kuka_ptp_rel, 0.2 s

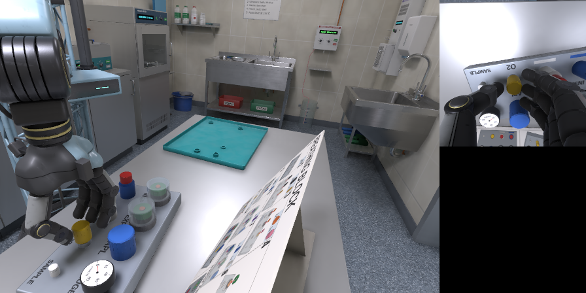R joints 16 45 -4 87 7 50 -130, 773 -230 97, -1 5 -100, -28 96 5, 32, tips 0 -29 175, 30 24 178, 0 27 178, -30 25 178. Torso joints 550. Base. Camera 1180 -348 439, -55 72 -43, 78 63 6

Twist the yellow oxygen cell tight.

PTP_REL {A1 0.17, A2 0.21, A3 0.30, A4 -0.19, A5 -0.32, A6 0.04, A7 -1.08}
GRIP(24.2)
SET_thumb({thumb_x 0.0, thumb_y 3.3, thumb_z 0.5})
SET_middle({middle_x 0.0, middle_y 6.1, middle_z -0.2})
SET_ring({ring_x 0.0, ring_y -0.3, ring_z 1.1})
